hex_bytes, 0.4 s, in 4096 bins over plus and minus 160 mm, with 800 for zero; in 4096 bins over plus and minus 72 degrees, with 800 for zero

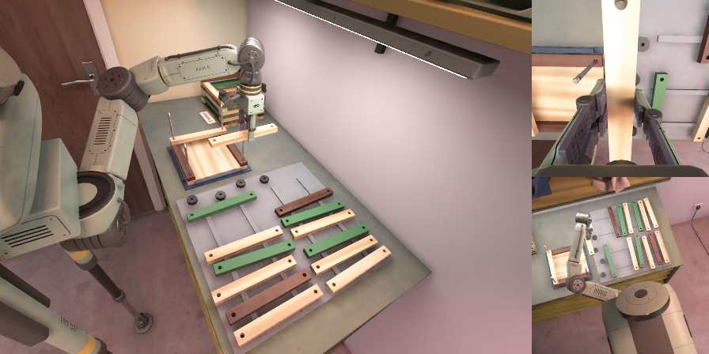R -14 462 687, 1 100 0, 50 0 -87, 29. Base. Camera 674, 7 69 72, 100 -10 0

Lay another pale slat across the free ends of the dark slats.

4E259C84680180180AD5B800800800
